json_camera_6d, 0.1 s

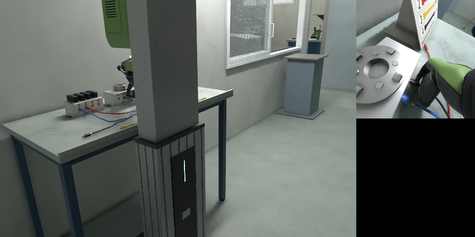R -287 -123 1801, -30 93 19, 65 6 76, 4, tips 17 31 106, 19 57 107, 6 44 73, -10 40 66. Base. Camera 1343, -4 -95 -32
{"arm": {"position": [-0.287, -0.123, 1.801], "rotation": [-0.699, -0.352, 0.623, 0.647, 0.060, 0.760], "gripper": 0.004, "thumb": [0.017, 0.031, 0.106], "index": [0.019, 0.057, 0.107], "middle": [0.006, 0.044, 0.073], "ring": [-0.010, 0.040, 0.066]}, "base": [0.000, 0.000, 0.000]}

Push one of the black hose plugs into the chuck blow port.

{"arm": {"position": [-0.288, -0.123, 1.801], "rotation": [-0.699, -0.353, 0.622, 0.647, 0.060, 0.760], "gripper": 0.000, "thumb": [0.020, 0.054, 0.093], "index": [0.022, 0.039, 0.094], "middle": [0.007, 0.044, 0.071], "ring": [-0.010, 0.040, 0.063]}, "base": [0.000, 0.000, 0.000]}
